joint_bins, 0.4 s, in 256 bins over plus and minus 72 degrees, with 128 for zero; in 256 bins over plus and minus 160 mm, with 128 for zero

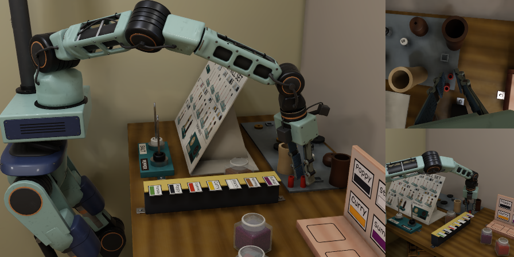R joints 48 71 46 62 -41 51 -30, 677 -258 46, 26 10 -96, 39 -92 1, 30. Torso joints 374. Base. Camera 235 -1287 599, 13 92 -36, 99 -14 -1

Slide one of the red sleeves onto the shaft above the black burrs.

128 129 128 127 128 128 128 20 128 128 128 128
